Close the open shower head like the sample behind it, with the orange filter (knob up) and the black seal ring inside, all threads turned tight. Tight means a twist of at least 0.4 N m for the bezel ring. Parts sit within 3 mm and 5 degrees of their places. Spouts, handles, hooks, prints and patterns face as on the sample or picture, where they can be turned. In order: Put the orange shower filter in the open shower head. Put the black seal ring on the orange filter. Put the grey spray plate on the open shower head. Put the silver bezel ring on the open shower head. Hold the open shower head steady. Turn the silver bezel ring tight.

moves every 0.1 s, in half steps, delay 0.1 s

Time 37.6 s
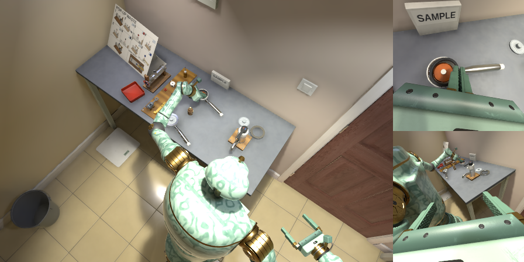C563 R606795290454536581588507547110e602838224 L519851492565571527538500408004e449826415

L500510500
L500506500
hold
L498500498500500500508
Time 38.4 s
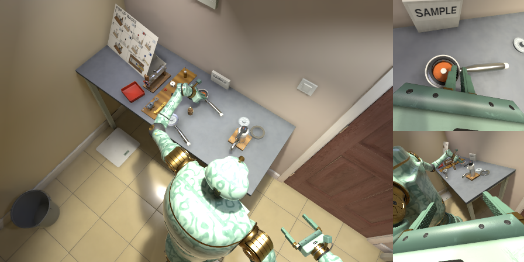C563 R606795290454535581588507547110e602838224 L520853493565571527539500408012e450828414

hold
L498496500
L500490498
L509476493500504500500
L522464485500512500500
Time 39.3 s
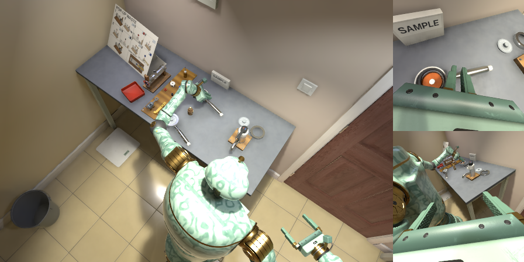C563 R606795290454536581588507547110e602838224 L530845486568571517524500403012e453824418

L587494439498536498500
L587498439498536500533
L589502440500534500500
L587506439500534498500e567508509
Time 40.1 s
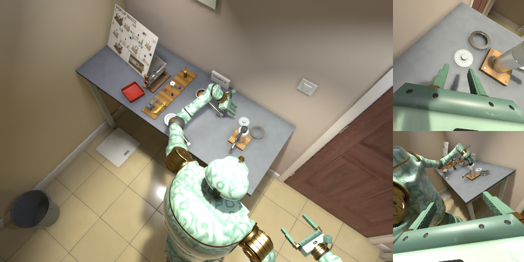C563 R606795290454536581588507547110e602839224 L566846462568571483475500403045e478825424

L518510484500510500500
L505506495500504498500
hold
hold
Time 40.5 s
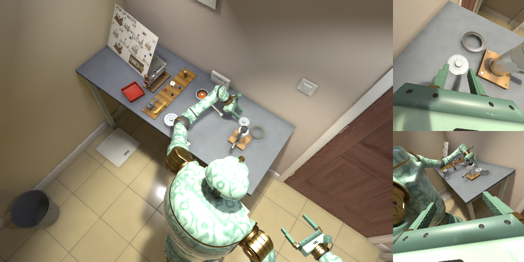C563 R606795290454536581588507547110e602838224 L573849456566571474463501407045e483825424

hold
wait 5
L502500498
L509504495
L519514491
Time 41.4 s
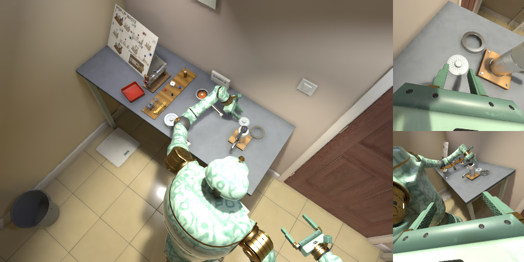C563 R606795290454535581588507547110e602839224 L573849456566571474463501407045e483826424

L530524486
L532534484500500502500
L528538486
L519532491
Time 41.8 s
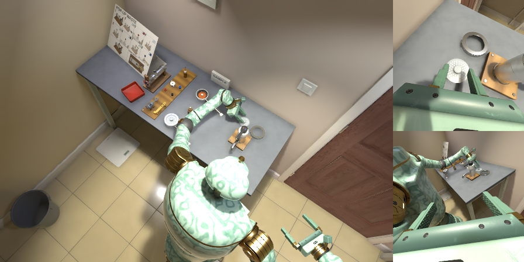C563 R606795290454536581588507547110e602839224 L579855454565571474463500407045e488827423

L511520495
L505512497
L502506498
hold
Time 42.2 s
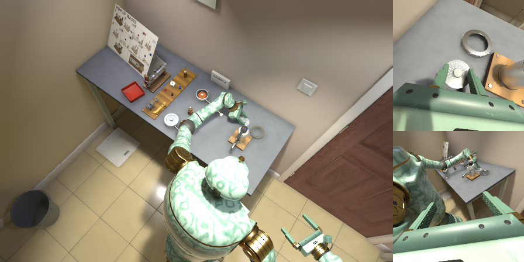C563 R606795290454536581588507547110e602838224 L583860452565571474463500407045e491829421

hold
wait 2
L498500500500500500473
hold
hold
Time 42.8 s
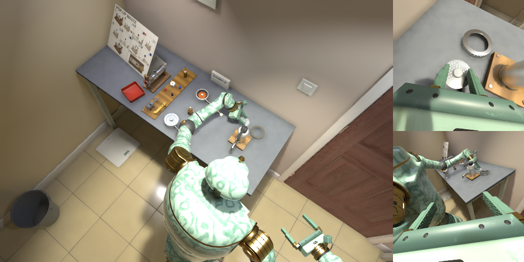C563 R606795290454536581588507547110e602838224 L583860452565571474463500407027e491829421

L500498500
hold
L500494498500500500495
L498488500
L485474508500496500500
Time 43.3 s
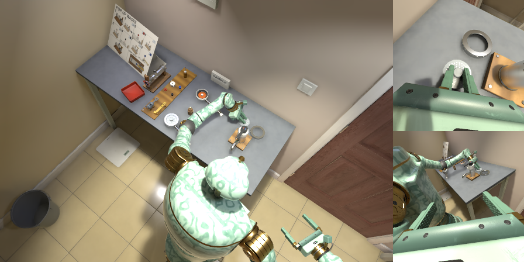C563 R606795290454535581588507547110e602839224 L583860452565571474463500407022e491829421

L468462516500490498500
L444462527500482498500e445500501
L424466538500476500500e432502499
L411472546498472500500e422498497
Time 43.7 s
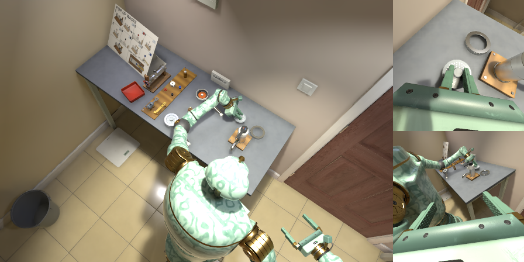C563 R606795290454535581588507547110e602838224 L573852457568571481473500404022e483829422

L407478548498472500500e420496493
L405480547500472500500e423492489
L403484545500472502500e425492488
L403486547500472502500e430490484
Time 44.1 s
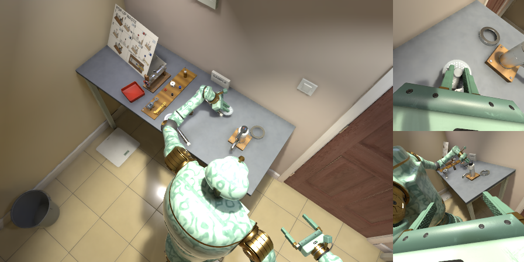C563 R606795290454535581588507547110e602838224 L553847467571571496494500400022e466828420

L402488549500472500500
L402490549500472500500
L400492549502470500500
L405494547500470502500e453494477
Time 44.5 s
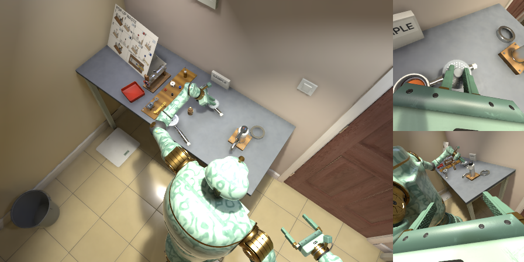C563 R606795290454535581588507547110e602838224 L533845477570571509513500401022e451825417

L409496544500472502500e465498479
L422502538500476502500
L440504528500482500500
L466506515500488500500
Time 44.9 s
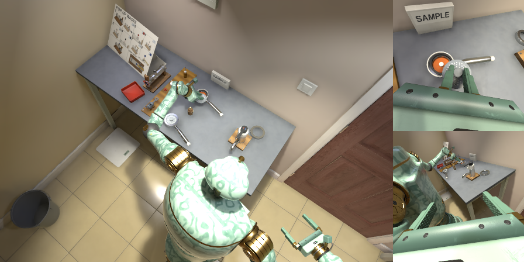C563 R606795290454535581588507547110e602838224 L512844487566571524535500406022e442824412

L489508507
hold
L500502500500498500500
hold
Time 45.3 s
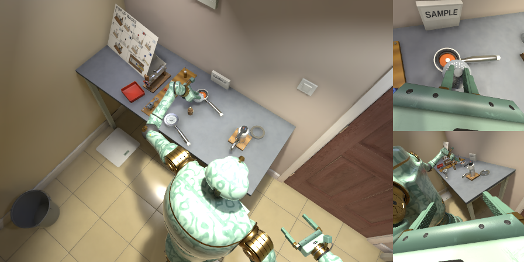C563 R606795290454535581588507547110e602838224 L510846489565571527538500408022e441824411

hold
hold
L502500502
L505500509
L515500526
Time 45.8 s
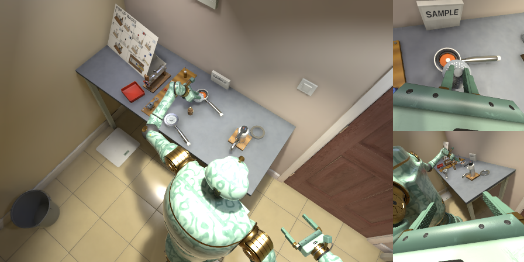C563 R606795290454535581588507547110e602838224 L510846489565571527539499408022e441824411

L523502541
L524506546502500500500
L523510541
L517516527
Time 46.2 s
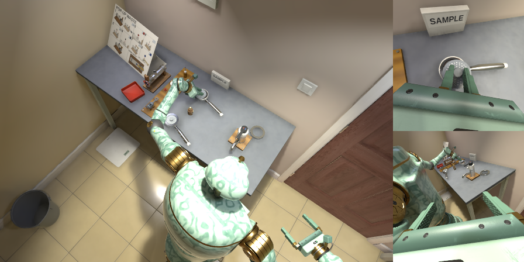C563 R606795291454536581588507547110e602838224 L514847496565571527539500408022e447822417

L507520511
L502520502
L500518500
L500512498
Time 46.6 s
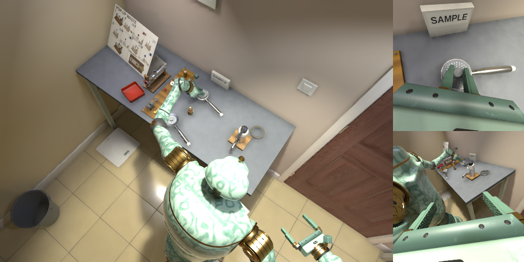C563 R606795290454536581588507547110e602838224 L516851500565571528539500408022e452823419

L498506498
L498502500
hold
hold
hold
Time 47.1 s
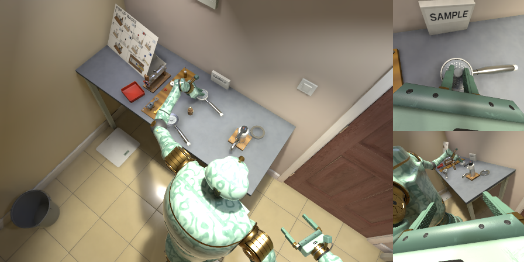C563 R606795290454536581588507547110e602838224 L516853500565571528539500408022e452824418

hold
hold
L500496500
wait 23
L498500498500500500513
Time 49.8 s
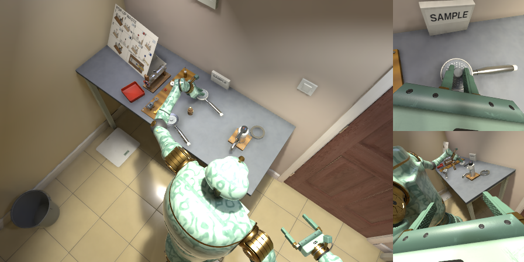C563 R606795290454536581588507547110e602838224 L516853500565571528539500408022e452823418

hold
L500498500
L500496500
L500492500
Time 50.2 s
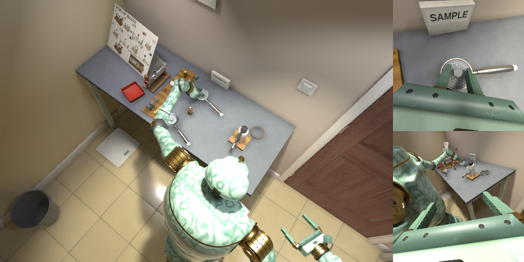C563 R606795290454536581588507547110e602838224 L516853500565571528539500408035e452823418

L512480498496498501500e509496507
L529468496492496503500
L553470493487494508500
L576476488480490511500
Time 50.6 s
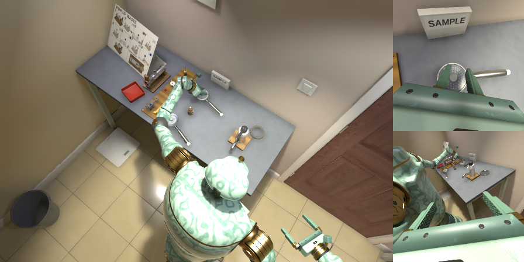C563 R606795290454536581588507547110e602839224 L520848500563573526541497409035e454822420

L591484482476486511500
L596486477478486513500
L597490469478486513500
L596492465480484513540
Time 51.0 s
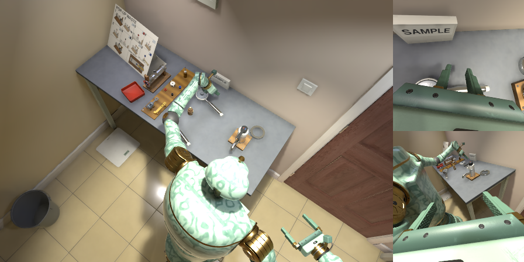C563 R606795291454536581588507547110e602838224 L540844495553583518550486415035e468817427

L593496458482484516540e573470514
L587498452482484516540e569464514
L582498445484482516540e565466509
L581500441484482516540e566468503
